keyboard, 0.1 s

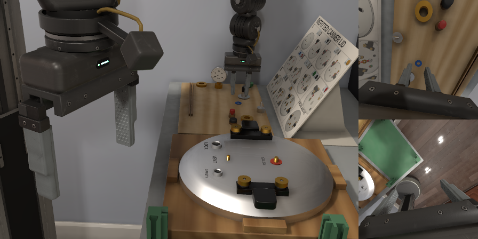R -88 232 393, 0 100 0, -50 0 -86, 110. L 203 514 1300, -1 100 0, -100 -1 6, 32. Base. Camera 567, 1 43 90, 100 -2 0

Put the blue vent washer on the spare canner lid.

L> f6
